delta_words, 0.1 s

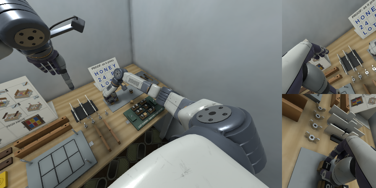R -210 605 486, 0 100 0, -89 0 -45, 8, tips 15 29 124, 16 61 125, 7 44 74, -9 41 65, -21 39 59. L -270 246 307, 0 100 0, 65 0 -76, 96, tips 15 12 123, 21 -106 124, 4 -106 125, -13 -107 122, -28 -104 102. Camera 1491, 0 74 68, 100 0 0

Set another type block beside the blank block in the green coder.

R up 12 close 8t500509498i501494498m500500498r499500499l500500499 L right 0
